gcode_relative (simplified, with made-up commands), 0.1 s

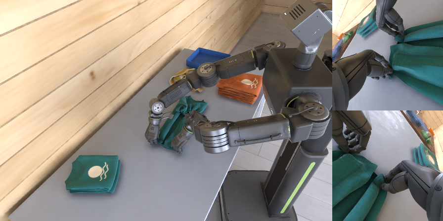R 624 -13 14, -4 -13 -99, 30 95 -13, 3, tips 13 29 105, 18 44 106, 4 44 106, -11 38 102, -24 40 92. L 505 28 14, -6 -3 -100, -89 -46 7, 0, tips 15 -42 104, 17 -54 105, 3 -38 105, -11 -40 102, -23 -42 92. Base. Camera 484 780 981, 7 -73 -68, -100 -5 -5

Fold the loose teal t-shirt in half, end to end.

T1 G91 G1 X-0.1 Y-0.3 Z1.3 A0.0 B0.0 C0.0 S0.0
T1 M100 (thumb) 1.5 9.2 -6.1
T1 M100 (index) -0.8 -5.4 -3.1
T1 M100 (middle) 0.0 -2.7 -1.6
T2 G91 G1 X0.1 Y-0.4 Z1.4 A0.2 B-0.2 C0.0 S0.0
